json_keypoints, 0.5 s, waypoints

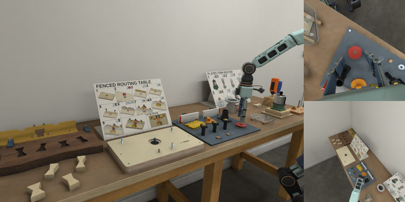R 526 14 66, 0 0 -100, 3 100 0, 72. Base. Camera 797 1234 474, 21 -94 -28, -97 -22 2
{"arm": {"points": [526.4, 14.0, 186.1, 525.0, -31.6, 66.0, 527.9, 60.3, 66.2]}, "base": [0.0, 0.0, 0.000]}

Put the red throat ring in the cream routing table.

{"arm": {"points": [521.7, 17.5, 152.9, 520.8, -28.1, 32.8, 523.6, 63.8, 33.0]}}
